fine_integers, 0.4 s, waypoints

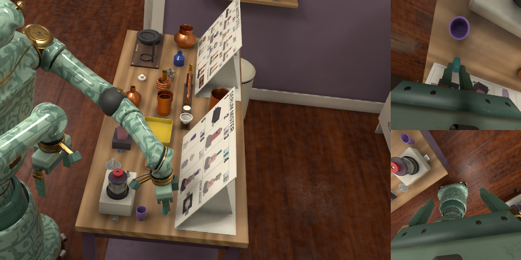R 402 -129 1000, 0 0 -100, 0 -100 0, 110. L 657 71 809, 15 7 -99, -49 87 -1, 17. Base. Camera 1005 -924 2066, -21 72 -66, 92 37 11
40172,-12950,99962,31416,-2,-27,11000,65749,7123,80881,-7479,28818,520,1676,0,0,0

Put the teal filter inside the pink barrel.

40136,-12924,100002,31413,-2,-5,11000,61143,11151,84975,-1727,29634,-9,49,1,-1,0
